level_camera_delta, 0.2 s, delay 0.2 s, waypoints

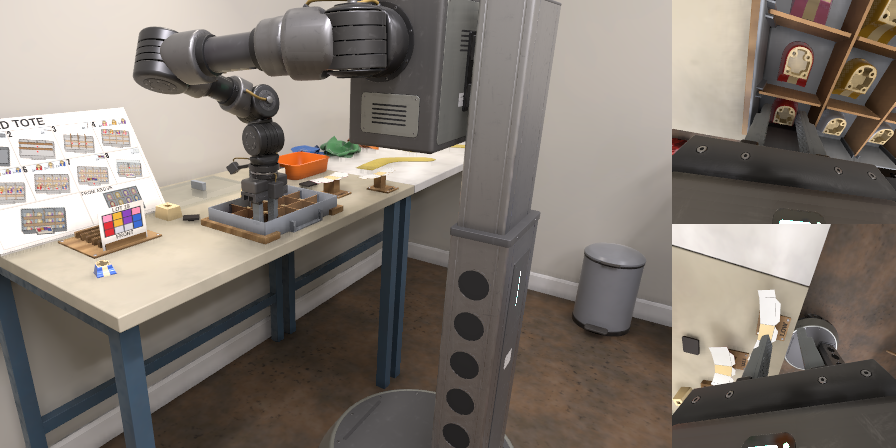R 198 274 1578, 0 100 0, 99 0 -12, 36. L -163 403 1128, 0 100 0, 58 0 82, 35. Base. Camera 425, 0 33 94, 100 -1 0

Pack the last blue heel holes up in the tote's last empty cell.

R500500500 L500476500500500499500 B501500500
